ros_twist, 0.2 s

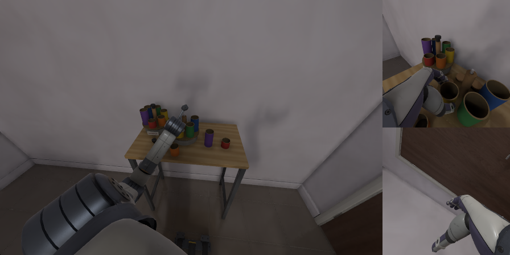R 536 -244 412, 88 47 11, 46 -88 5, 96, tips 15 -12 123, 21 106 124, 4 106 125, -13 107 122, -28 104 102. L 533 513 120, 63 5 -77, 8 -100 0, 45, tips 14 -15 124, 24 -75 125, 6 -75 125, -10 -43 55, -22 -42 51. Head 41 37. Camera 116 57 588, 61 52 -60, 65 -76 0

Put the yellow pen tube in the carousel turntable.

right_twist: {linear: {x: 0.000, y: 0.000, z: 0.000}, angular: {x: 0.00, y: 0.00, z: 0.00}}
right_gripper: {position: 0.096}
right_thumb: {thumb_x: 0.000, thumb_y: 0.000, thumb_z: 0.000}
right_index: {index_x: 0.000, index_y: 0.000, index_z: 0.000}
right_middle: {middle_x: 0.000, middle_y: 0.000, middle_z: 0.000}
right_ring: {ring_x: 0.000, ring_y: 0.000, ring_z: 0.000}
right_little: {little_x: 0.000, little_y: 0.000, little_z: 0.000}
left_twist: {linear: {x: 0.039, y: -0.077, z: 0.004}, angular: {x: 0.00, y: 0.00, z: 0.00}}
left_gripper: {position: 0.031}
left_thumb: {thumb_x: 0.000, thumb_y: 0.000, thumb_z: 0.000}
left_index: {index_x: 0.000, index_y: 0.000, index_z: 0.000}
left_middle: {middle_x: 0.000, middle_y: 0.000, middle_z: 0.000}
left_ring: {ring_x: 0.000, ring_y: 0.000, ring_z: 0.000}
left_little: {little_x: 0.000, little_y: 0.000, little_z: 0.000}
head: {pan: 0.00, tilt: 0.00}
